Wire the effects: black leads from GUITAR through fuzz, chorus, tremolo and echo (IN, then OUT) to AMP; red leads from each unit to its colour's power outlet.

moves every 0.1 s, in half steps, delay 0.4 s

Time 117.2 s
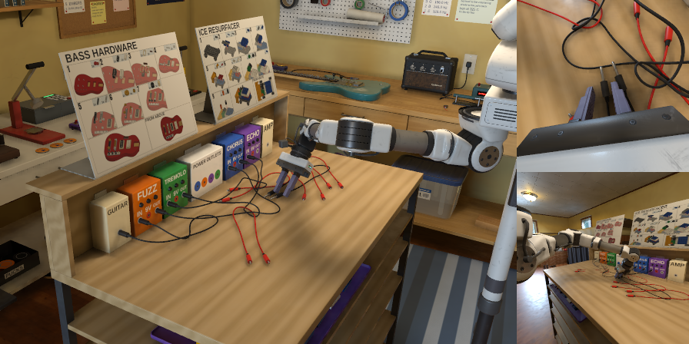C523 R523685638458579455427500568030e566611581

hold
R500502500500500500470
hold
hold
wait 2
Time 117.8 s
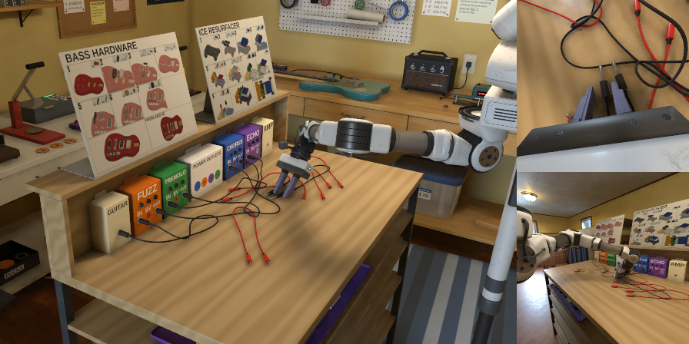C523 R523686638458579455427500568030e566612581

hold
hold
hold
R506494507
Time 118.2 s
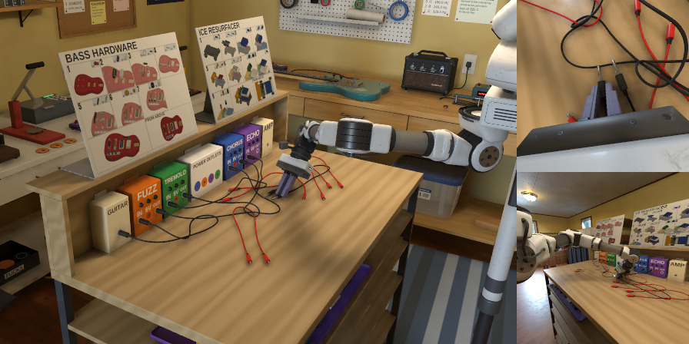C523 R523686638458579455427500568012e566612581

R514482514
R512452513
R504426512500504500500
R499426540500526500500
R497444576500548500500
R497470602500562500500
R496488611502568501500
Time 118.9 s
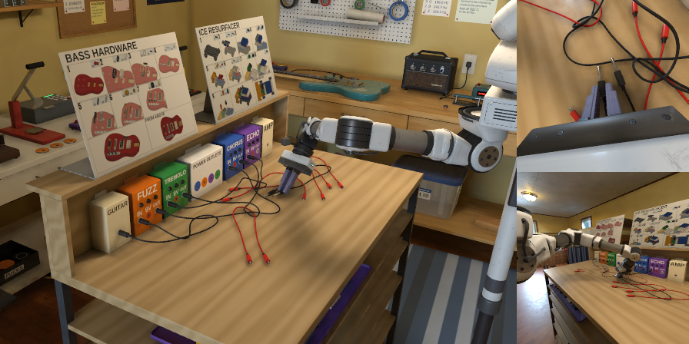C523 R525681640458579455427500568012e566610582

R498496611502570501500
R500496612502570501500
R501496615502570501500
R503496616502570501500
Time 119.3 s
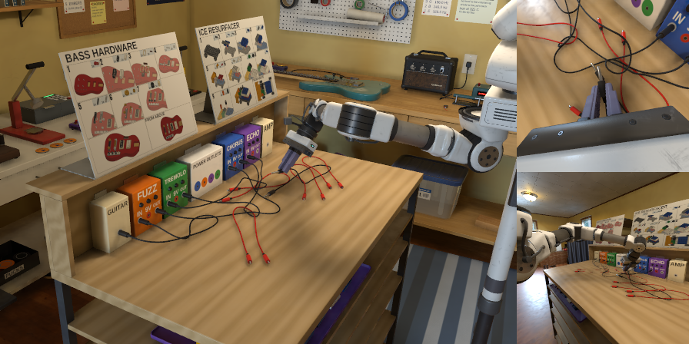C523 R524669654447579469450500587012e567603585

R504496614500570500500
R502500608500568500500
R483526590502550501500
R463552569502530501500
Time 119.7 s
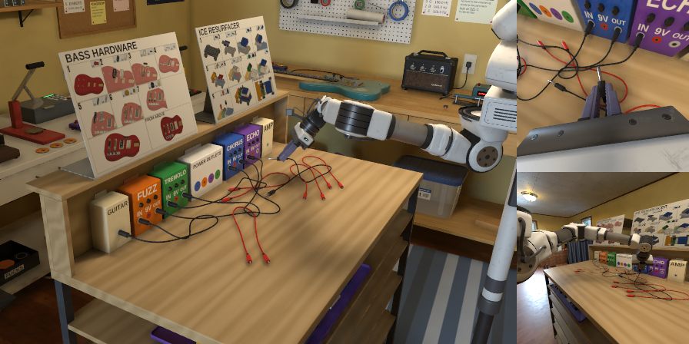C523 R524668678438579499499500600012e566603590

R461548543502514501500
R469524522
R481508510
R490504504
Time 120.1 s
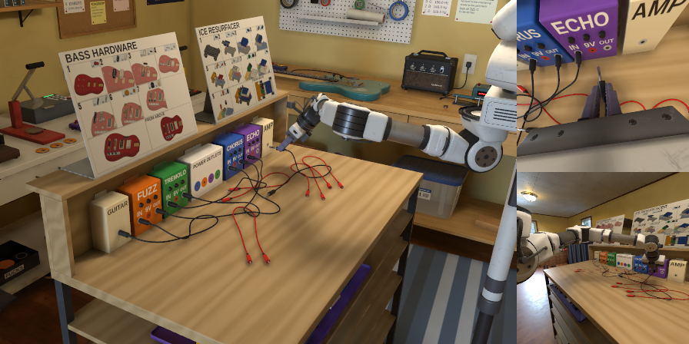C523 R523669700444579526543500590012e565608597

R492504503
hold
hold
R500500500
